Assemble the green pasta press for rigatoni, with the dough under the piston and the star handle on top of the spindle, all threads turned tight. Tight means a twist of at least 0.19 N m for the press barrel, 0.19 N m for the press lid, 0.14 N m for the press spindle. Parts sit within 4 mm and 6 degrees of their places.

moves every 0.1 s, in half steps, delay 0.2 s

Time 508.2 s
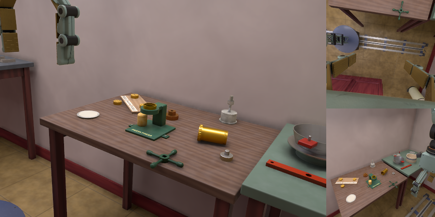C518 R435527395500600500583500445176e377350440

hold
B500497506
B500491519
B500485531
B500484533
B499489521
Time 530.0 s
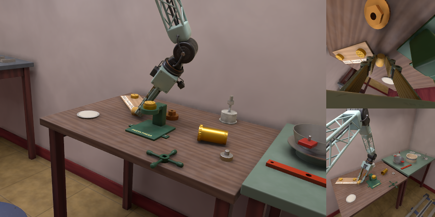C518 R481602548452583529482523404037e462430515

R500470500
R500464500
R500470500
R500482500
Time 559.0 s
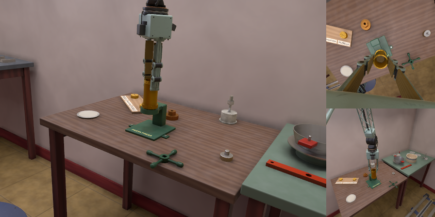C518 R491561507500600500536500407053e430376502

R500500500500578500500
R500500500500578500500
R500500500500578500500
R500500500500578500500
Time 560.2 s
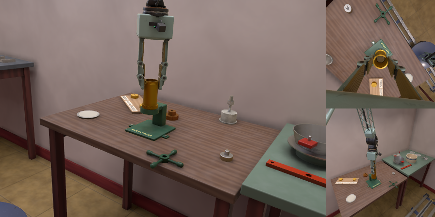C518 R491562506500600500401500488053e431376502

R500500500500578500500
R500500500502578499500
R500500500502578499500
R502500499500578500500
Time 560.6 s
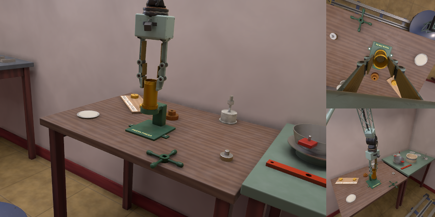C518 R491562506499600499412500547053e431376502

R503500501498576501500
R503500501500564500500
R500500500499548498512
R500500500500526500500
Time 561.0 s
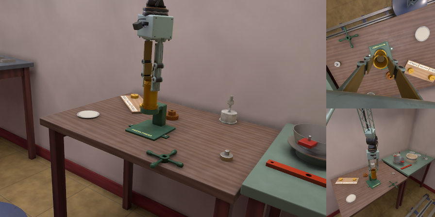C518 R491562506499600500454500589053e431376502

R500500500500508500500
hold
hold
hold
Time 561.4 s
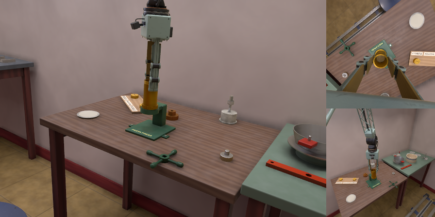C518 R492562506499600500476500597061e431376502

hold
hold
R500500500500472500500
R500500500500444500500
R500500500500430500500
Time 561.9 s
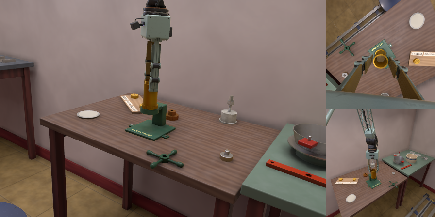C518 R491562506500600500475500597065e431376502

R500500500500424500500
R500500500500422500500
R500500500500422500500
R500500500500424500500
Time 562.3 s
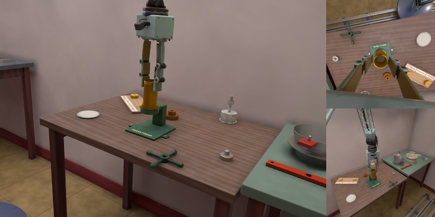C518 R491562506500600500431500573065e431376502

R500500500501422502500
R500500500501422502500
R500500500500422500500
R500500500500424500500
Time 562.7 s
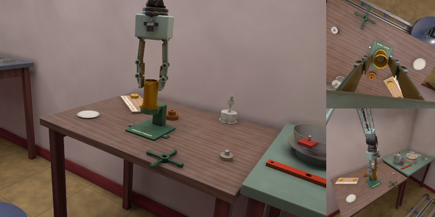C518 R491562507500600500404500529065e431376502

R500500500500422500500
R500500500500422500500
R500500500500422500500
R500500500500424500500
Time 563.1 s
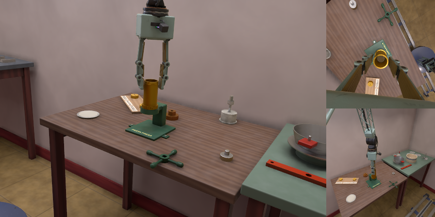C518 R491562507500600500407500462065e431376502

R500500500500424500500
R500500500500422500500
R500500500501422502500
R500500500501422502500
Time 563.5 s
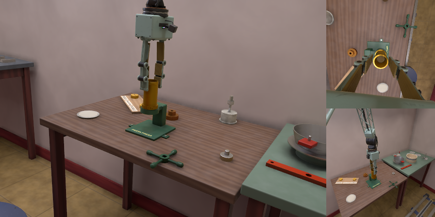C518 R491562507500600500439500421065e431376502

R500500500500422500500
R500500500500424500500
R500500500500422500500
R500500500500422500500
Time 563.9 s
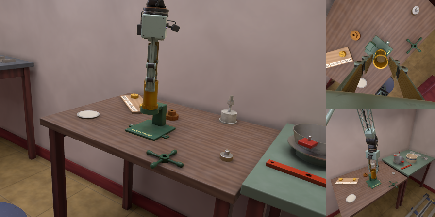C518 R491562507500600500502500400065e431376502

R500500500500426500500
R500500500500436500500
R500500500500450500478
R500500500500474500500
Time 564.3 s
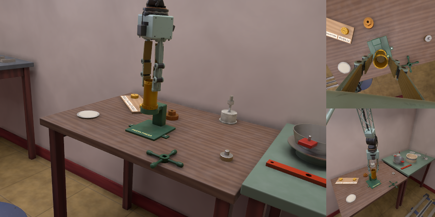C518 R491562507500600500558500418065e431376502

R500500500500492500500
hold
hold
hold
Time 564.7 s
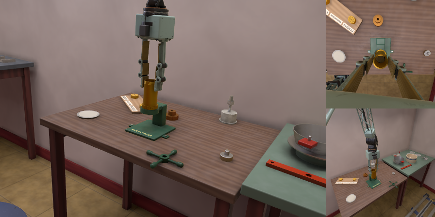C518 R491562507500600500576500435053e431376502

R500500500500506500500
R500500500500528500500
R500500500500552500500
R500500500500568500500
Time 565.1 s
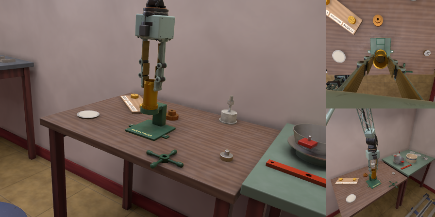C518 R491562507500600500575500434053e431376502

R500500500500574500500
R500500500500578500500
R500500500500578500500
R500500500500578500500
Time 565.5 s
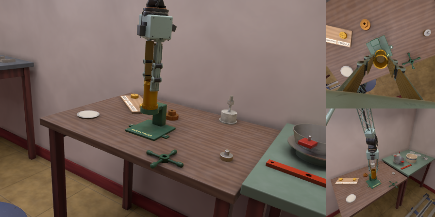C518 R491562507500600500535500406053e431376502

R500500500500578500500
R500500500500578500500
R500500500500578500500
R500500500500578500500
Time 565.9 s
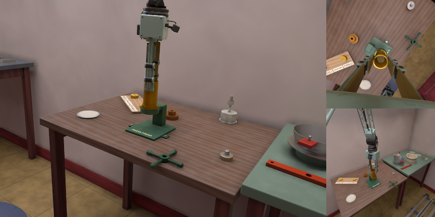C518 R491562506500600500475500403053e431376502

R500500500500578500500
R500500500500578500500
R500500500500578500500
R501500502500578500500
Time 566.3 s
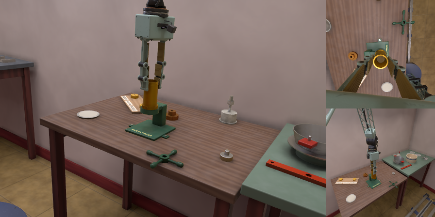C518 R491562506500600500424500435053e431376502

R501500502500578500500
R501500502500578500500
R501500502500578500500
R501500502500580500500
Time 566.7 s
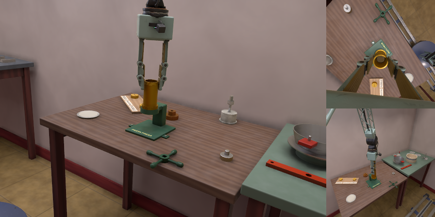C518 R491562506500600500401500489053e431376502

R501500502500580500500
R501500502500578500500
R503500501500578500500
R503500501500578500500
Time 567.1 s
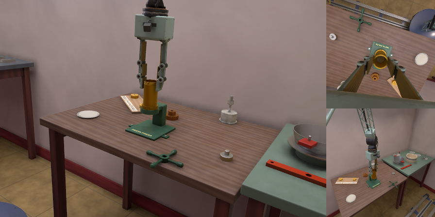C518 R491562506500600500412500548053e431376502

R500500500500566500500
R500500500499550498511
R499500498499530498500
R500500500500512500500
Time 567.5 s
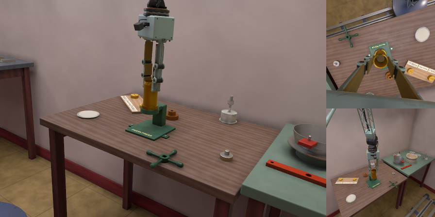C518 R492562507499600500450499586053e431377502

hold
hold
hold
R500478500
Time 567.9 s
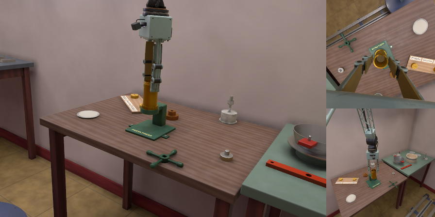C518 R491562507500600500462500592064e431376502

R500454500
R501438497
R512442492500496500473
R535462475500482500500
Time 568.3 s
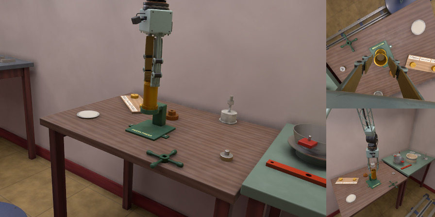C518 R491555506500600500462500592064e428373502

R560484458501468502500
R582508443501454502500
R594524436500446500500
R597532434499444498500
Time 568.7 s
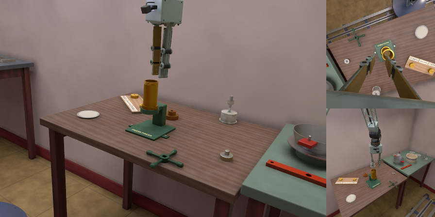C518 R501548500500600500446499584037e426371498

R597540434499446498500
R595544433498446496500
R593550434498444495500
R592554436499444494500
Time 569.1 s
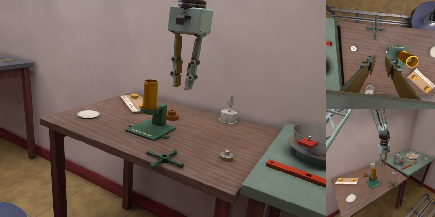C518 R522555486497600501417497555037e439385489

R590560437499444494500
R587566439499444494500
R582570443499446494500
R577580448498446495500
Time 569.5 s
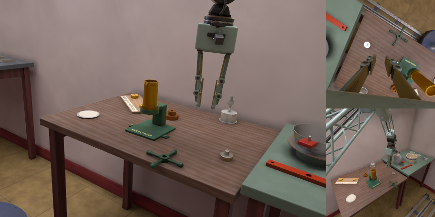C518 R541567472497600501401497515037e451405481

R567586454498450495500
R545586469499466494500
R525576482499484492500
R512556492
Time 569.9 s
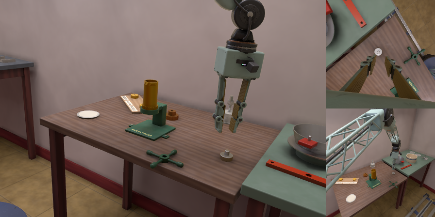C518 R557584461496600501403497477037e462430474

R504538500
R500520500
hold
hold
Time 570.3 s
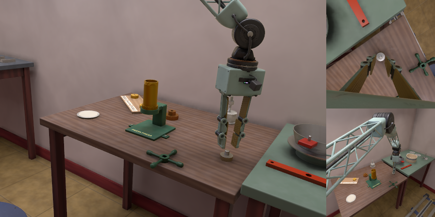C518 R559595460499600500404499474037e465440472

hold
hold
R501510502
R501518502
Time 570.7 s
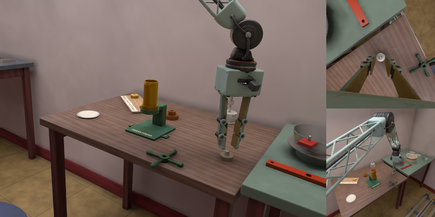C518 R559595460500600500404500474037e465440472

R500522500
R502516499500500500472
R500510500
hold
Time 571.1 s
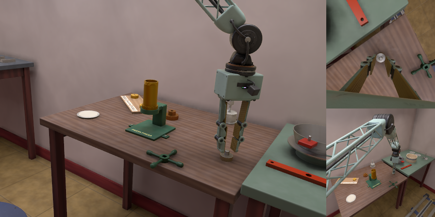C518 R559598460500600500404500474037e466442472

hold
hold
hold
R500496500
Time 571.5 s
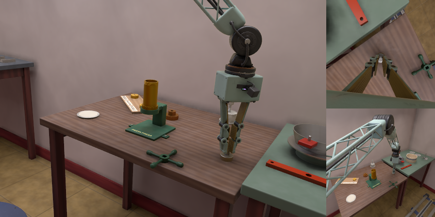C518 R559599460500600500404500474015e466443472

R500478500
R498452501500496500500
R489422509500482500500
R473404519501466502500
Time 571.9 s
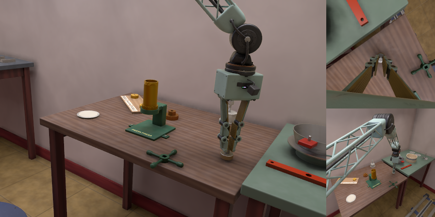C518 R559598460500600500404500474015e466441472

R455400531499456503500
R440406542499450503500
R430416549500448504500
R425422552501448506500
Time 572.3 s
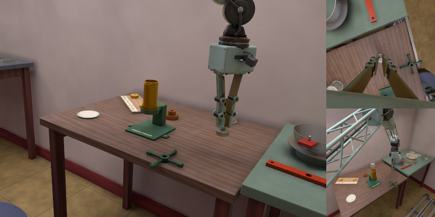C518 R553579464502600500412501452015e459422475

R421426553501450506500
R418432557501450506500
R416436558501448506500
R415440560501448506500
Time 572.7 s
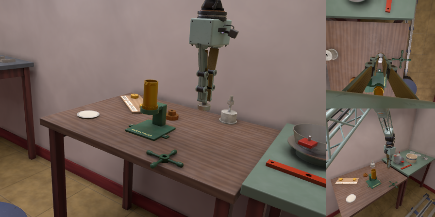C518 R535560477503600499441501419015e447398482

R413444561501450506500
R412450562501448506500
R408454564501448506500
R407460562501450506500
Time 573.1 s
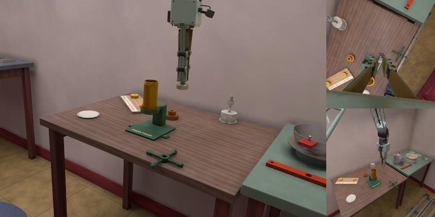C518 R516547490503600499476500403015e434379490

R414472558501460506500
R428488550501470506500
R450508536501482506500
R471524519
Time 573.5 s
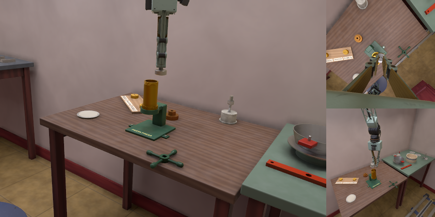C518 R499540501502600499507499400015e421366498

R488530508
R496524502
R500512500
R500504500
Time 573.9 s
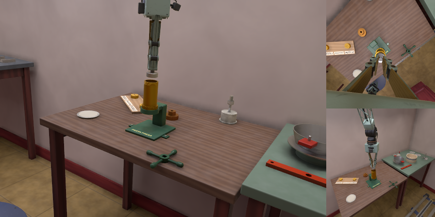C518 R491544506500600499515499401015e420365501

hold
hold
R500506500
R498514501
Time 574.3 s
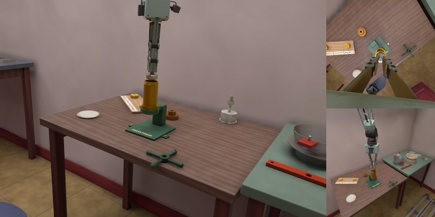C518 R491546506500600500515500401015e421366501

R498520501502500499500
R498520501
R499520498
R500522500
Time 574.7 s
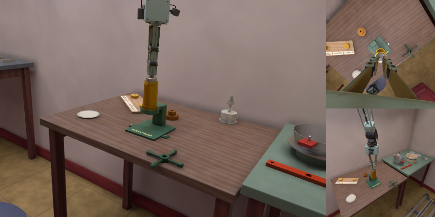C518 R491549507500600500515500401015e423368501

R500522500
R500518500
R500510500
hold
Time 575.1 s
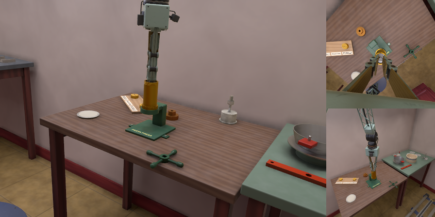C518 R491554506500600500515500401015e426371501

hold
R500500500500500500510
R500500500500500500508
hold
hold
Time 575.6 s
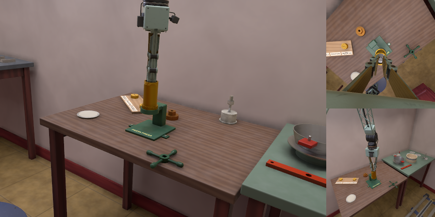C518 R491555506500600500515500401015e426371501

hold
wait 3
R501482502500498500500
R504466509500494500540
R516470530500478500540
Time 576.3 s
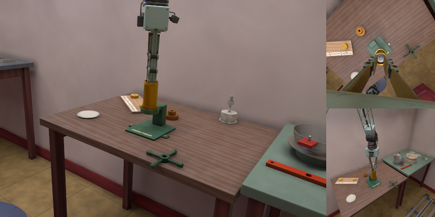C518 R491554507500600500515500401023e426371501

R531492554500458500540
R544520579498440501540
R548540592500428500540
R551558593500424500527
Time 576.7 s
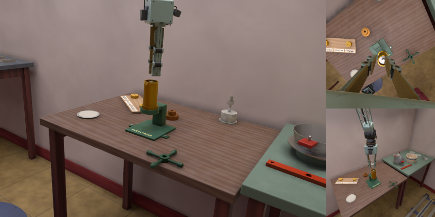C518 R495549513500600500532500405042e425370505

R550568587502424499500
R547576584503424497500
R543584580503424497500
R538590569503424497500
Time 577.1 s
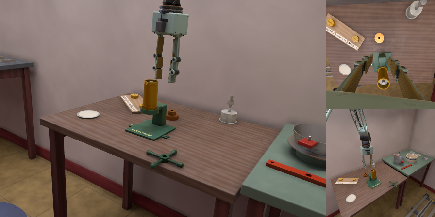C518 R505561532498600499578501437063e435384518

R532596556505428496500
R520592535505448496500
R510578517505472496500
R505556506
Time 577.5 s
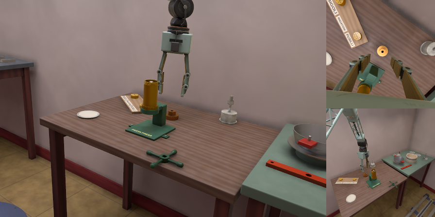C518 R513577546498600498599502483083e445402530

R503536501502498495500
R499518498
hold
hold
